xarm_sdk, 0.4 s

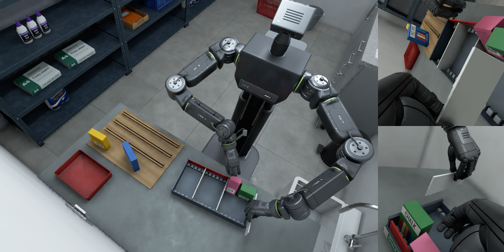R 453 86 162, -15 28 -95, 82 57 4, 51, tips 12 7 104, 17 71 106, 3 71 105, -11 72 103, -23 73 92. L 614 229 166, 34 2 -94, -2 100 1, 0, tips 13 -32 105, 18 -45 106, 3 -44 105, -11 -42 103, -23 -40 92. Base. Camera 968 83 1121, -50 -25 -83, -53 84 6
right.set_servo_cartesian([453.3, 85.6, 161.5, 177.6, -18.5, 125.6])
right.set_gripper_position(536)
right.move_thumb(12.4, 7.5, 104.4)
right.move_index(17.3, 71.3, 105.5)
right.move_middle(2.9, 70.6, 105.3)
right.move_ring(-10.9, 71.7, 102.6)
right.move_little(-22.9, 73.0, 91.6)
left.set_servo_cartesian([614.4, 228.7, 165.6, 179.4, 20.2, -179.3])
left.set_gripper_position(0)
left.move_thumb(13.3, -32.3, 104.6)
left.move_index(17.8, -44.8, 106.2)
left.move_middle(3.4, -44.1, 105.3)
left.move_ring(-11.0, -41.8, 102.5)
left.move_little(-23.4, -40.4, 91.7)
base.move(0.0, 0.0, 0.0)

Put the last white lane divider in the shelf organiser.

right.set_servo_cartesian([457.2, 100.7, 144.2, 167.9, -10.7, 111.7])
right.move_thumb(12.5, 7.5, 104.4)
right.move_index(17.3, 71.4, 105.5)
right.move_middle(2.9, 70.7, 105.3)
right.move_ring(-10.9, 71.9, 102.6)
right.move_little(-22.8, 72.8, 91.5)
left.set_servo_cartesian([614.3, 228.7, 165.8, 179.4, 20.2, -179.2])
left.move_thumb(13.8, -44.9, 100.2)
left.move_index(17.0, -35.3, 102.0)
left.move_middle(3.6, -42.9, 104.9)
left.move_ring(-10.0, -38.8, 101.5)
left.move_little(-23.3, -40.6, 91.7)
